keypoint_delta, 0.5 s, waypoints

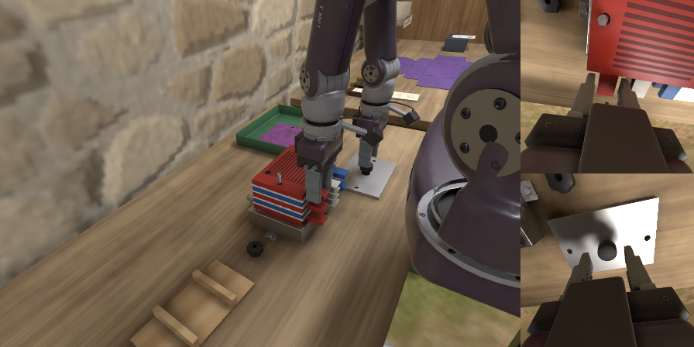R 253 442 715, 1 100 0, 55 0 84, 50. L 93 385 508, 0 100 -1, 55 0 84, 37. Base. Camera 1324, -3 56 83, 100 6 0

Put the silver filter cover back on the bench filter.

R500529501523499533479499466 L487455495509501508493501493 B500500500
